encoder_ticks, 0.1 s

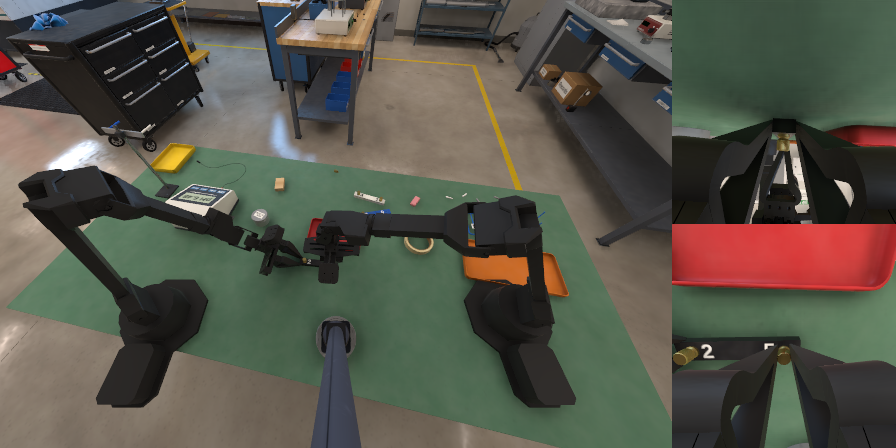R joints 73 36 74 0 71 -104, 211 11 881, 0 -1 -100, -6 -100 1, 11. L joints 45 15 140 109 44 -152, 222 116 865, -11 -82 -56, 99 -13 1, 19. Head 0 55. Camera -88 0 1508, 57 0 -82, 0 -100 0
2875,2454,2891,2043,2853,868,11,2564,2224,3640,3291,2548,318,19,2048,2674

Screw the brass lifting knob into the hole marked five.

2875,2454,2891,2043,2854,1161,1,2564,2224,3640,3291,2548,318,9,2048,2674
